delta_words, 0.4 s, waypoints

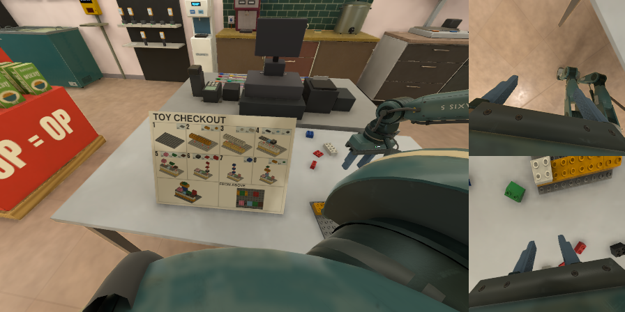R 412 418 378, 0 100 0, -100 0 -7, 45. L -462 255 -69, 0 100 0, 88 0 48, 110. Base. Head -29 45. Camera 503, 0 70 71, 100 0 0

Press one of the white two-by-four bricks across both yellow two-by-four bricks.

R right 17 down 14 away 165 ccw 3 B500500500 E501500
